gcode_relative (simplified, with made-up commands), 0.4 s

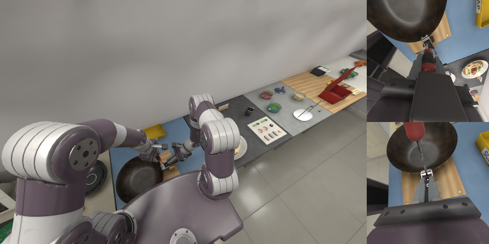R 299 -69 132, 3 76 -65, 100 -4 -1, 10. L 303 -3 258, 0 -18 -98, 80 -60 10, 31. Base. Camera 10 -31 892, 56 -25 -79, -41 -91 0

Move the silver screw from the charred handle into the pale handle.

T1 G91 G1 X-27.6 Y-32.9 Z12.2 A0.1 B-0.8 C1.6 S0.0
T2 G91 G1 X-0.1 Y0.4 Z0.0 A0.0 B0.0 C0.0 S21.1
